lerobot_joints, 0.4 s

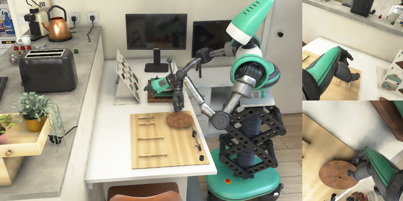R joints 77 22 -88 88 84 -65 137, 452 104 34, -24 83 -50, 14 -48 -87, 12, tips 15 27 125, 15 64 125, 6 44 74, -10 40 66, -21 39 60. L joints 34 31 -14 121 13 -80 92, 607 208 242, 58 -49 -65, -65 -76 0, 32, tips 15 -15 125, 15 -79 125, 6 -44 74, -10 -40 66, -22 -39 60. Torso joints 206. Base. Camera 264 1716 1034, 19 -85 -49, -98 -21 -2
{"right_j1.pos": 76.6, "right_j2.pos": 21.8, "right_j3.pos": -87.5, "right_j4.pos": 88.4, "right_j5.pos": 83.9, "right_j6.pos": -65.4, "right_j7.pos": 137.0, "right_grip.pos": 12, "right_thumb_x.pos": 14.8, "right_thumb_y.pos": 27.2, "right_thumb_z.pos": 124.6, "right_index_x.pos": 15.4, "right_index_y.pos": 64.0, "right_index_z.pos": 125.2, "right_middle_x.pos": 6.3, "right_middle_y.pos": 43.9, "right_middle_z.pos": 74.1, "right_ring_x.pos": -10.1, "right_ring_y.pos": 39.9, "right_ring_z.pos": 66.4, "right_little_x.pos": -21.4, "right_little_y.pos": 39.3, "right_little_z.pos": 59.9, "left_j1.pos": 34.3, "left_j2.pos": 30.9, "left_j3.pos": -14.1, "left_j4.pos": 120.5, "left_j5.pos": 12.7, "left_j6.pos": -80.0, "left_j7.pos": 92.5, "left_grip.pos": 33, "left_thumb_x.pos": 15.2, "left_thumb_y.pos": -14.5, "left_thumb_z.pos": 124.8, "left_index_x.pos": 14.6, "left_index_y.pos": -78.9, "left_index_z.pos": 125.3, "left_middle_x.pos": 6.3, "left_middle_y.pos": -43.7, "left_middle_z.pos": 74.0, "left_ring_x.pos": -9.5, "left_ring_y.pos": -39.8, "left_ring_z.pos": 66.4, "left_little_x.pos": -21.6, "left_little_y.pos": -38.7, "left_little_z.pos": 60.0, "t1.pos": 205.8, "forward.pos": 0.0, "left.pos": 0.0, "turn_left.pos": 0.0}

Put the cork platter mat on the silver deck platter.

{"right_j1.pos": 76.4, "right_j2.pos": 21.0, "right_j3.pos": -87.5, "right_j4.pos": 87.7, "right_j5.pos": 84.1, "right_j6.pos": -65.4, "right_j7.pos": 137.0, "right_grip.pos": 8, "right_thumb_x.pos": 14.8, "right_thumb_y.pos": 32.2, "right_thumb_z.pos": 124.6, "right_index_x.pos": 15.2, "right_index_y.pos": 62.3, "right_index_z.pos": 125.9, "right_middle_x.pos": 6.3, "right_middle_y.pos": 43.8, "right_middle_z.pos": 74.5, "right_ring_x.pos": -10.2, "right_ring_y.pos": 40.4, "right_ring_z.pos": 66.1, "right_little_x.pos": -20.8, "right_little_y.pos": 39.3, "right_little_z.pos": 59.7, "left_j1.pos": 34.3, "left_j2.pos": 30.9, "left_j3.pos": -14.0, "left_j4.pos": 120.4, "left_j5.pos": 12.8, "left_j6.pos": -80.0, "left_j7.pos": 92.4, "left_grip.pos": 33, "left_thumb_x.pos": 15.0, "left_thumb_y.pos": -14.3, "left_thumb_z.pos": 124.8, "left_index_x.pos": 14.6, "left_index_y.pos": -79.1, "left_index_z.pos": 125.3, "left_middle_x.pos": 6.3, "left_middle_y.pos": -43.7, "left_middle_z.pos": 73.9, "left_ring_x.pos": -9.5, "left_ring_y.pos": -39.8, "left_ring_z.pos": 66.4, "left_little_x.pos": -21.4, "left_little_y.pos": -39.2, "left_little_z.pos": 59.6, "t1.pos": 205.6, "forward.pos": -0.1, "left.pos": 0.2, "turn_left.pos": 0.0}
